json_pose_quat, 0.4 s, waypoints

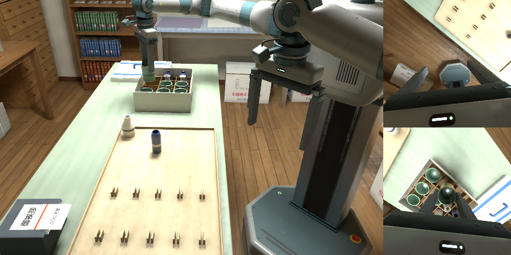R 371 -683 154, 0 0 -100, -20 -98 0, 55. L 550 67 257, 0 0 -100, 0 -100 0, 128. Base. Camera 1094 366 632, -58 -62 -53, -73 68 0
{"right": {"position": [0.371, -0.683, 0.154], "rotation": [0.000, 0.995, -0.102, -0.001], "gripper": 0.055}, "left": {"position": [0.550, 0.067, 0.257], "rotation": [0.001, -1.000, 0.000, 0.001], "gripper": 0.128}, "base": [0.000, 0.000, 0.000]}

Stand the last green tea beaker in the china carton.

{"right": {"position": [0.371, -0.682, 0.091], "rotation": [0.001, 0.995, -0.102, 0.001], "gripper": 0.047}, "left": {"position": [0.549, 0.066, 0.257]}}
